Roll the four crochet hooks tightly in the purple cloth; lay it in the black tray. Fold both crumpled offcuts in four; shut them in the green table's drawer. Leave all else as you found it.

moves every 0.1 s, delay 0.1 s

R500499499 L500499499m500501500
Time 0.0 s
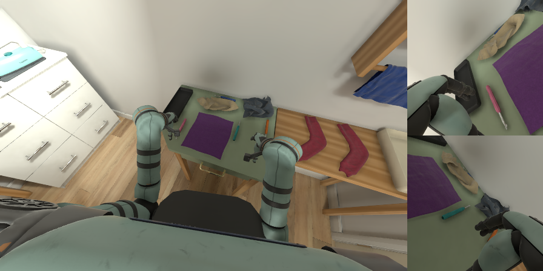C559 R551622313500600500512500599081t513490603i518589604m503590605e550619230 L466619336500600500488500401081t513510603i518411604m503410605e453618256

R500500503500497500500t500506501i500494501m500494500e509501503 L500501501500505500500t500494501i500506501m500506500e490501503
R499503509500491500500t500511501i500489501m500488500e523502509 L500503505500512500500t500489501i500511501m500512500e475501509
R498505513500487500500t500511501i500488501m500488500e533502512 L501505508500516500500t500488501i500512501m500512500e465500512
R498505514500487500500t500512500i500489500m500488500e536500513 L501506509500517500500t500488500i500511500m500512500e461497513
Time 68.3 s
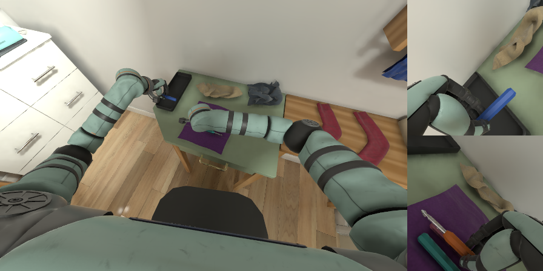C562 R503630339500600500533500594009t512527605i518548606m503548605e567580295 L453614368505599513464514408009t513473604i517452605m504451605e402593282

Re494482491 Le507485493
Re494483492 Le507485494
R501498499e494485493 L501498499e506486495
Re494487494 Le506488496
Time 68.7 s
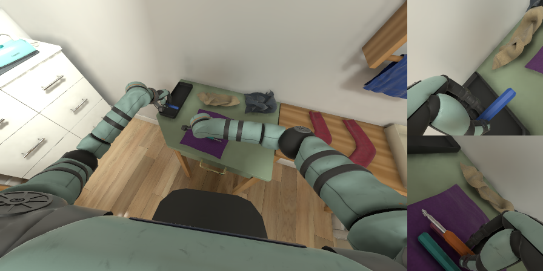C560 R504640343500600500534500594009t512527605i518548606m503548605e566582295 L454624372505599513464514408009t513473604i517452605m504451605e405596283

Re495489495 Le505490497
R501497499e496492497 L500497499e503492498
Re497494498 Le502495499
hold
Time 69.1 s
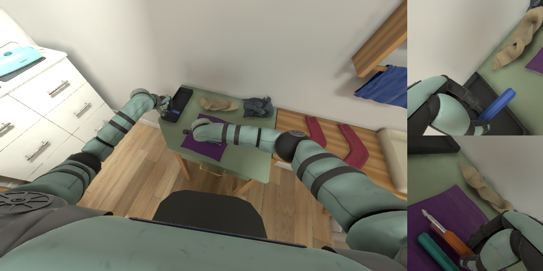C559 R504645345500600500534500594009t512527605i518548606m503548605e564583295 L454630375505599513464514408009t513473604i517452605m504451605e407597284

hold
hold
hold
hold
R501501498500501500500
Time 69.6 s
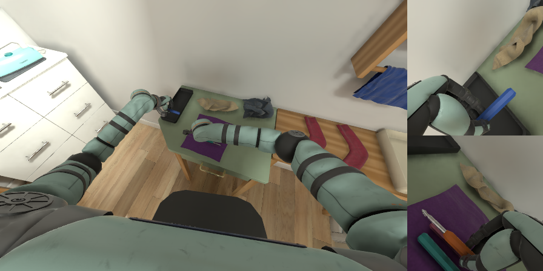C559 R504645345500600500534500594009t512527605i518548606m503548605e564582295 L454630375505599513464514408009t513473604i517452605m504451605e408597284

R501504498500503500500
R501504499501503500500
R501504499501502500500
R501504498
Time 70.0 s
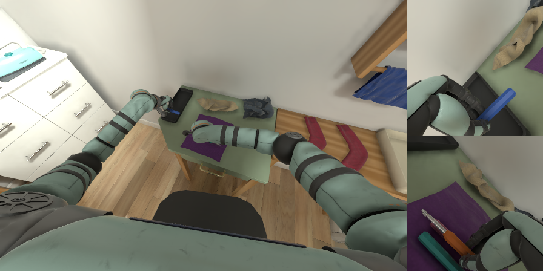C559 R505648346500600500537499593009t512527605i518548606m503548605e563583295 L454630375505599513464514408009t513473604i517452605m504451605e408597284

R501503498
hold
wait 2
Rt500504499i500497499m500498499
Rt500501500i500499500m500499500
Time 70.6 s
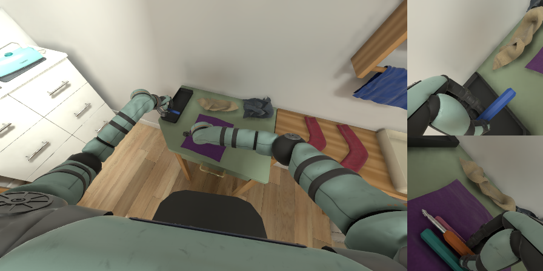C559 R505649345500600500537500593009t512527605i518548606m503548605e562584294 L454630375505599513464514408009t513473604i517452605m504451605e408597284

Rt500499500i500501500m500501500
Rt500499500i500502500m500502500
Rt500498500i500503500m500503500
Rt500497500i500503500m500503500
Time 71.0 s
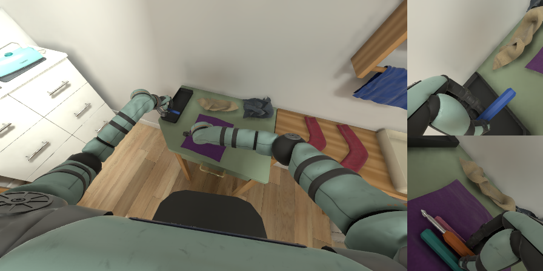C559 R505649345500600500537499593012t512525605i518549606m503550605e562584294 L454630375505599513464514408009t513473604i517452605m504451605e408597284

Rt500494500i500509500m500507500
Rt501496499i500507499
Rt501498499
hold
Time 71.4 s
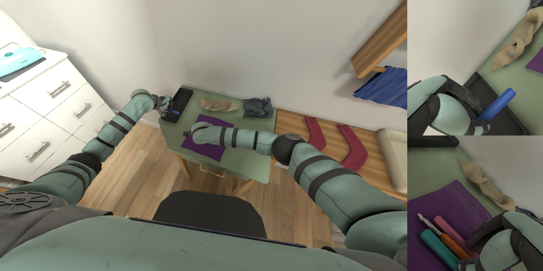C559 R505649345500600500537499593023t512520605i518556606m503556605e562584294 L454630375505599513464514408009t513473604i517452605m504451605e408597284

Rt500501500
hold
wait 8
R501489499
R503480498
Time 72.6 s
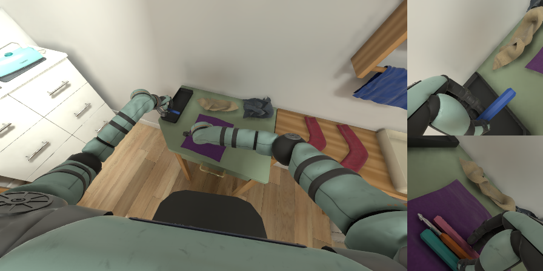C559 R505649345500600500537499593024t513521605i518558605m503557605e562584294 L454630375505599513464514408009t513473604i517452605m504451605e408597284

R513483489
R525491480e531500497 L503499497
R531494477 L514501491
R532494476499499500500 L524504485
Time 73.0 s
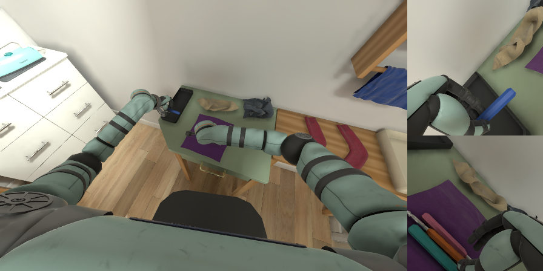C559 R510643341500600501537499593024t513521605i518558605m503557605e571583294 L455630374505599513464514408009t513473604i517452605m504451605e408597283

R532494475 L528506483
R531494475 L529507483
R531495476e533496488 L529507483
R531495476500499500500e533494488 L529506483
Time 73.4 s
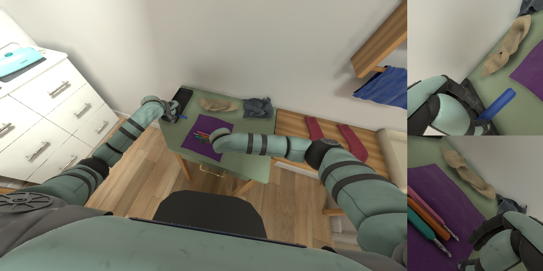C559 R523641331500600500536500593024t513521605i518558605m503557605e586584289 L466633368505599513464514408009t513473604i517452605m504451605e413602281

R531495476e532494485 L529506483
R531495476e531493483 L529506482
R531494476e530491483 L529506482
R529495477499499499500 L529507483
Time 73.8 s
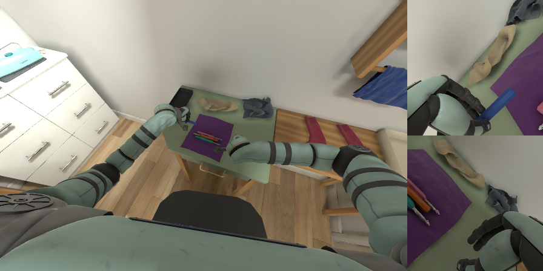C559 R537639322499600501535499594024t513521605i518558605m503557605e601582283 L479637361505599513464514408009t513473604i517452605m504451605e420607278

R518496486 L528507483
L528506483
L528507483499499499500
L527507483
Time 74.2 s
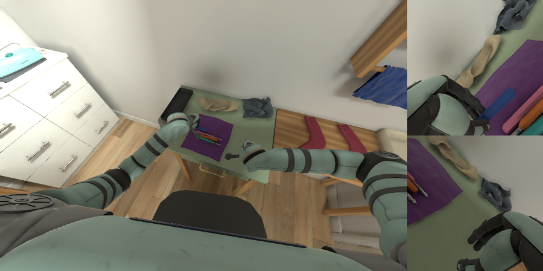C559 R545638316500600500534500594024t513521605i518558605m503557605e608579278 L491640354505599514464514408009t513473604i517452605m504451605e428611275

L528507483500500500500
L526506484e514502499
L516503489e505499503
hold
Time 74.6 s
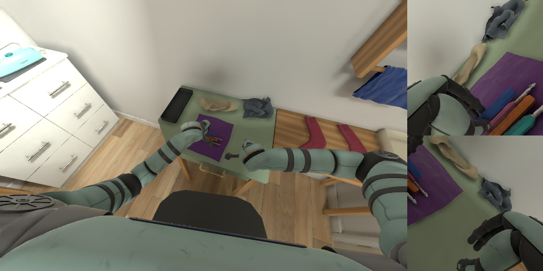C559 R545638316500600500534500594024t513521605i518558605m503557605e608579278 L503644347505599513465514407009t513473604i517452605m504451605e437614273

hold
hold
hold
hold
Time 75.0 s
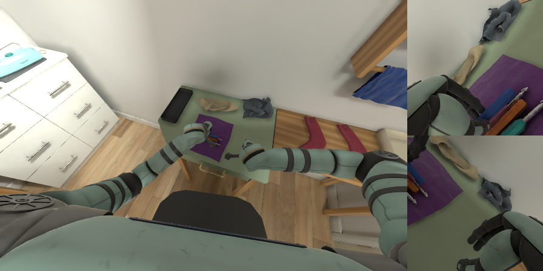C559 R545638316500600500534500594024t513521605i518558605m503557605e608579278 L505645347505599513465514407009t513473604i517452605m504451605e437614273

hold
R499499499
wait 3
L500501500
L500505500
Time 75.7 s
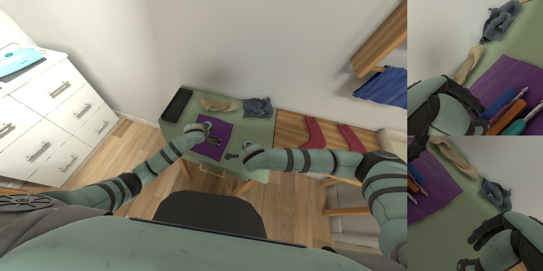C559 R545638316500600500534500594024t513521605i518558605m503557605e608579278 L505645347505599513465514407009t513473604i517452605m504451605e437614273

L500506500
L499506499
L499504499
L499503499
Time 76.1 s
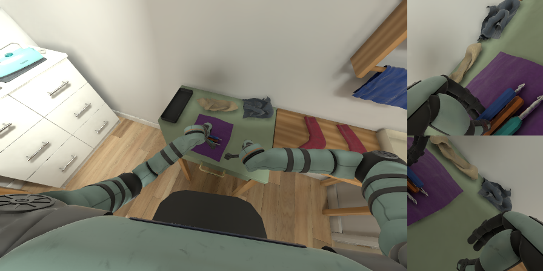C559 R545638316500600500534500594024t513521605i518558605m503557605e608579278 L505648347505599513465514408009t513473604i517452605m504451605e437614273

hold
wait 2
L500499500t500496499i500502499m500501499
Lt500499500i500501500m500501500
Lt500501500i500499500m500499500
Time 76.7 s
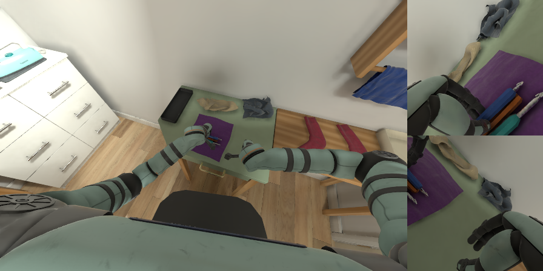C559 R545638316500600500534500594024t513521605i518558605m503557605e608579278 L505649347505599513465514407009t513473604i517452605m504451605e437614273

Lt500502500i500498500m500498500
Lt500502500i500498500m500497500
Lt500503500i500497500m500497500
Lt500506500i500492500m500492500
